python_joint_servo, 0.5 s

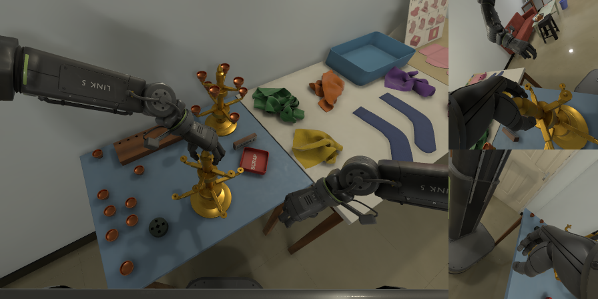R joints 78 71 -114 128 -81 42 116, 293 -181 182, 0 0 -100, -26 97 0, 20, tips 13 23 105, 20 56 105, 5 56 106, -8 34 55, -18 33 50. L joints 109 32 -132 108 -43 29 118, 429 49 264, 0 1 -100, 16 99 1, 37, tips 13 -15 105, 20 -64 105, 6 -64 105, -8 -34 55, -18 -33 49. Torso joints 871. Base. Head 0 54. Camera 127 0 731, 58 0 -81, 0 -100 0
right.servo_j([1.362, 1.241, -1.996, 2.234, -1.408, 0.728, 2.024])
right.gripper.move(0.020)
right.move_thumb(0.013, 0.023, 0.105)
right.move_index(0.020, 0.056, 0.105)
right.move_middle(0.005, 0.056, 0.106)
right.move_ring(-0.008, 0.034, 0.055)
right.move_little(-0.018, 0.033, 0.050)
left.servo_j([1.910, 0.559, -2.303, 1.885, -0.751, 0.513, 2.062])
left.gripper.move(0.037)
left.move_thumb(0.013, -0.015, 0.105)
left.move_index(0.020, -0.064, 0.105)
left.move_middle(0.006, -0.064, 0.105)
left.move_ring(-0.008, -0.034, 0.055)
left.move_little(-0.018, -0.033, 0.049)
torso.move(0.871)
base.move(0.000, 0.000, 0.000)
head.move(0.001, 0.950)

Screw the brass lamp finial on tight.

right.gripper.move(0.021)
right.move_middle(0.005, 0.056, 0.105)
left.servo_j([1.996, 0.536, -2.411, 1.961, -0.770, 0.330, 2.253])
left.move_thumb(0.013, -0.014, 0.105)
left.move_middle(0.005, -0.063, 0.105)
left.move_little(-0.017, -0.033, 0.050)
head.move(0.003, 0.949)
